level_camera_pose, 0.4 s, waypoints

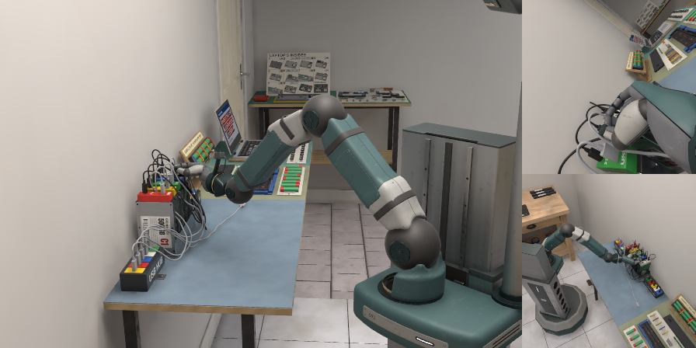R -262 478 1675, -99 -13 9, 8 11 99, 0, tips 18 38 106, 19 54 108, 7 44 66. Base. Camera 681, -1 29 96, 100 2 0
R434620669401487509508511599000t500500500i500500500m500500500 B500500500

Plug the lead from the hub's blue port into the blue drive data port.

R434620669401487509508511599010t499490501i498509499m499499508
